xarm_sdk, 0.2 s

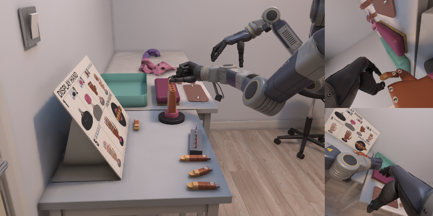R 401 -302 220, 19 5 -98, 95 25 20, 96, tips 15 -12 123, 21 106 124, 4 106 125, -13 107 122, -28 104 102. L 611 -212 151, 91 37 -17, -38 93 0, 11, tips 15 -28 124, 16 -62 126, 7 -45 63, -10 -43 55, -22 -42 51. Base. Camera 273 883 494, 30 -87 -38, -94 -33 0
right.set_servo_cartesian([401.4, -301.7, 220.4, 168.7, -0.2, 104.7])
right.set_gripper_position(850)
right.move_thumb(15.0, -12.0, 123.1)
right.move_index(21.1, 105.7, 124.2)
right.move_middle(4.0, 106.3, 125.3)
right.move_ring(-12.5, 106.7, 121.6)
right.move_little(-28.1, 104.4, 102.2)
left.set_servo_cartesian([610.9, -212.4, 150.8, -178.4, 80.3, -156.2])
left.set_gripper_position(97)
left.move_thumb(15.3, -27.6, 124.2)
left.move_index(15.7, -62.2, 126.2)
left.move_middle(6.7, -44.9, 62.5)
left.move_ring(-10.5, -43.2, 55.5)
left.move_little(-22.0, -42.2, 50.5)
base.move(0.0, 0.0, 0.0)

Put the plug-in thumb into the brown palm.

left.set_servo_cartesian([610.2, -209.8, 159.8, -178.6, 80.4, -156.4])
left.set_gripper_position(117)
left.move_thumb(15.2, -26.2, 124.3)
left.move_index(14.7, -66.2, 125.2)
left.move_middle(6.7, -43.9, 65.5)
left.move_ring(-10.5, -41.2, 57.5)
left.move_little(-22.0, -41.2, 52.5)
base.move(0.0, 0.1, 0.0)
